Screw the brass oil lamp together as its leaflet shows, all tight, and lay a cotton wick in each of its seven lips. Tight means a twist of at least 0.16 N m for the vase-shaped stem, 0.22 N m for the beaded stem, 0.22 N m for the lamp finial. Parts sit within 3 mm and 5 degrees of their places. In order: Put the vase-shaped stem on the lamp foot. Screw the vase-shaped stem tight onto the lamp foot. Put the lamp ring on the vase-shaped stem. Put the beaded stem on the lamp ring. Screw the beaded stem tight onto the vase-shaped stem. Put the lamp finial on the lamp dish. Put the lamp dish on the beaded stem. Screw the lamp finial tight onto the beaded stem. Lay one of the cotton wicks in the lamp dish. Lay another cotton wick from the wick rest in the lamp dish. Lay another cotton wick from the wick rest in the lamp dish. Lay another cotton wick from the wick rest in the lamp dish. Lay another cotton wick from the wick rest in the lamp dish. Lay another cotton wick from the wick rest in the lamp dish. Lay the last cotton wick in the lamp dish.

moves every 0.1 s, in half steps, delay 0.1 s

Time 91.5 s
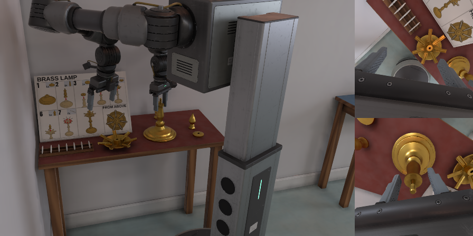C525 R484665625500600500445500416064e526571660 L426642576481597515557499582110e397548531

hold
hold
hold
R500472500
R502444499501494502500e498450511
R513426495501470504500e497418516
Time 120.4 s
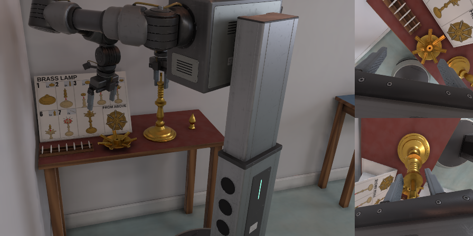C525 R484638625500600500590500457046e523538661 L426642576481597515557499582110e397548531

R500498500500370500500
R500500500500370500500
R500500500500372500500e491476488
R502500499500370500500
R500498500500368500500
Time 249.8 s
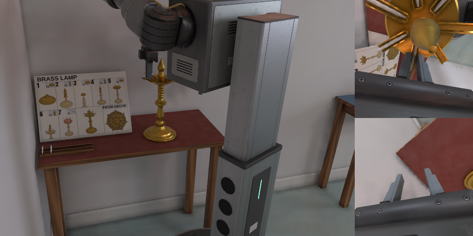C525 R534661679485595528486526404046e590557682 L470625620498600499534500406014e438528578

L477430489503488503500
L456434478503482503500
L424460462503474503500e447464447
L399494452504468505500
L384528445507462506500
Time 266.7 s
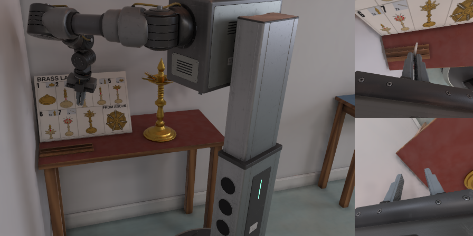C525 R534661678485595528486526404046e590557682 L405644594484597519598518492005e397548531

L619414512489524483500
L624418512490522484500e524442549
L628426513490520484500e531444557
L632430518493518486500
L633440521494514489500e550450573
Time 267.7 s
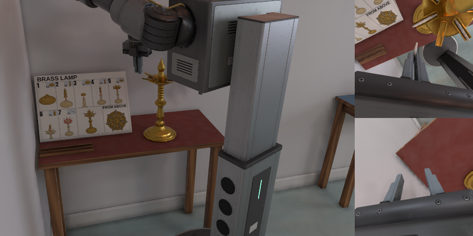C525 R534661678485595528486526404046e590557682 L468615605503599511595500468005e422525565

L564540530e550532554
L531548516e524538532
L508534505e507526512
Le501510504
hold
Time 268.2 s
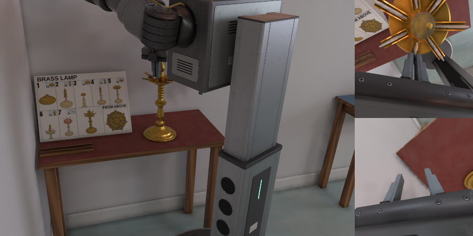C525 R534661679485595528486526404046e590557682 L480623611504599510595500468005e429532573

hold
hold
L498506501
L496512501
L498516501
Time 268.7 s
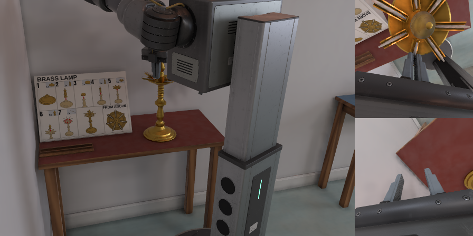C525 R534661679485595528486526404046e590557682 L480623611503599511595500468005e429532573

L500512500
L500508500
L500502500
hold
hold
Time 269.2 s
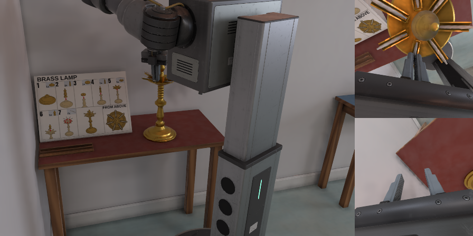C525 R534661679485595528486526404046e590557682 L479626611504599511595500468005e429534574

hold
hold
hold
hold
L497500499500500500535
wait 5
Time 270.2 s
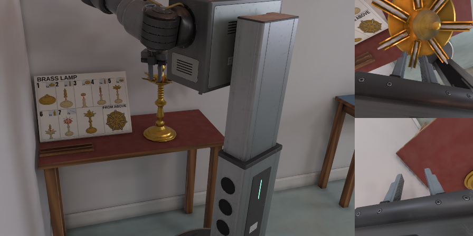C525 R534661679485595528486526404046e590557682 L479626611503599511595500468040e429534574

hold
hold
L500474500502498499500
L501444502504496501500
L498408507513486502500
L496386512522476503500
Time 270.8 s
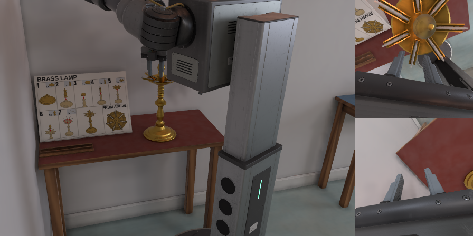C525 R534661679485595528486526404046e590557682 L479619611503599513595501470040e429530573

L492378518526470501500
L490386521525470499500e507406461
L491418522519478499500e515416467
L493450522513486500500e516444479
L497478516
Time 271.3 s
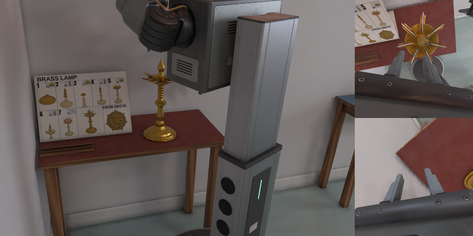C525 R534661678485595528486526404046e590557682 L477593616497594533600505493040e430507563

hold
hold
hold
hold
hold
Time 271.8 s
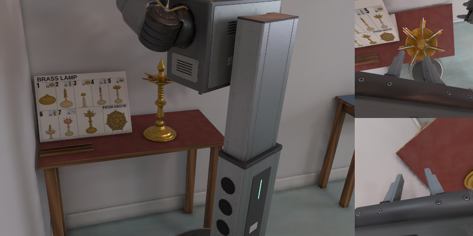C525 R534661679485595528486526404046e590557682 L477592617497594533600505494040e430507563

hold
hold
hold
hold
hold
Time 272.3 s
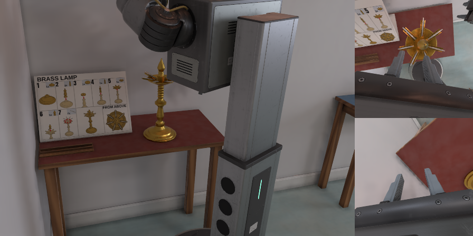C525 R534661679485595528486526404046e590557682 L477592617497594533600505494040e430507563

hold
hold
hold
hold
hold
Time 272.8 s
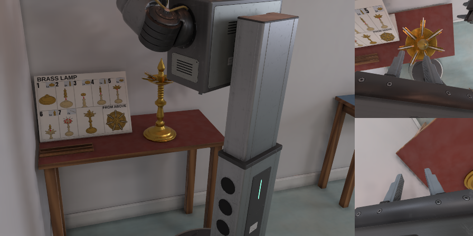C525 R534661678485595528486526404046e590557682 L477592617497594533600505494040e430507563

done
